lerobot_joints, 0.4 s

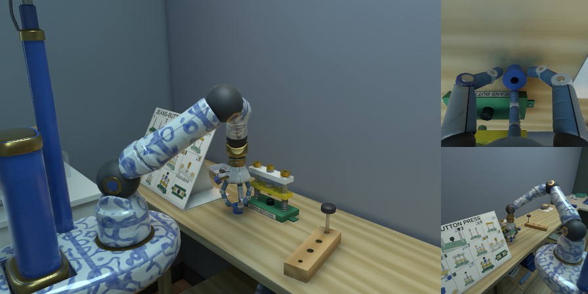R joints 40 54 63 110 -59 57 -12, 497 45 31, 0 0 -100, 46 89 0, 48, tips 0 -31 147, 28 16 146, -29 16 146. Torso joints 579. Base. Camera -277 -906 612, 57 77 -29, 80 -60 -3
{"j1.pos": 40.0, "j2.pos": 53.8, "j3.pos": 62.9, "j4.pos": 109.6, "j5.pos": -58.6, "j6.pos": 56.8, "j7.pos": -11.6, "grip.pos": 34, "thumb_x.pos": 0.0, "thumb_y.pos": -30.8, "thumb_z.pos": 146.5, "index_x.pos": 27.8, "index_y.pos": 16.2, "index_z.pos": 146.3, "middle_x.pos": -28.6, "middle_y.pos": 16.2, "middle_z.pos": 146.0, "t1.pos": 578.7, "forward.pos": 0.0, "left.pos": 0.0, "turn_left.pos": 0.0}

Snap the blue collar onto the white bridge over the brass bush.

{"j1.pos": 39.3, "j2.pos": 54.5, "j3.pos": 61.6, "j4.pos": 109.8, "j5.pos": -59.7, "j6.pos": 55.7, "j7.pos": -10.9, "grip.pos": 24, "thumb_x.pos": 0.0, "thumb_y.pos": -22.5, "thumb_z.pos": 146.5, "index_x.pos": 21.5, "index_y.pos": 12.9, "index_z.pos": 146.2, "middle_x.pos": -24.6, "middle_y.pos": 13.6, "middle_z.pos": 146.0, "t1.pos": 578.7, "forward.pos": -0.1, "left.pos": 0.0, "turn_left.pos": 0.0}
